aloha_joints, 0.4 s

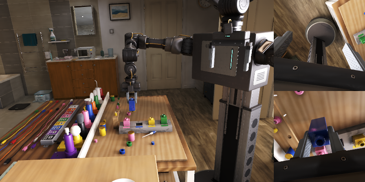R joints 104 51 -115 116 -73 1 -79, 457 -359 146, 0 -1 -100, -79 61 -1, 35. L joints 153 31 -118 127 -65 46 -164, 380 220 432, 0 0 -100, 23 -97 0, 110. Torso joints 764. Base. Camera 1038 647 580, -50 -81 -30, -84 54 -5
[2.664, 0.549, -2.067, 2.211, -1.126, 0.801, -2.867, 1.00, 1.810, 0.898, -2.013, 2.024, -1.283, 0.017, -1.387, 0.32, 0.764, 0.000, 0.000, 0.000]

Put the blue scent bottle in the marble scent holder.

[2.667, 0.549, -2.067, 2.207, -1.128, 0.806, -2.870, 1.00, 1.755, 0.622, -1.984, 1.957, -1.235, 0.019, -1.259, 0.00, 0.763, 0.000, 0.000, 0.000]
